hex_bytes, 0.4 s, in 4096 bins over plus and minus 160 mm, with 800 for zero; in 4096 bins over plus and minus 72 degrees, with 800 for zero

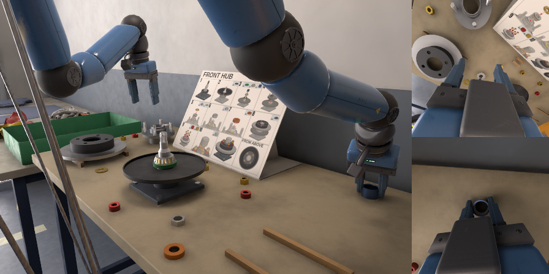R 379 320 694, 24 90 36, 82 1 -57, 36. L -201 155 1045, 6 99 14, 91 0 -41, 68. Base. Camera 341, -1 26 96, 100 2 0

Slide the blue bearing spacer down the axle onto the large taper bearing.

83D6ED6538217FE7B7B91800800800800800800467800800800
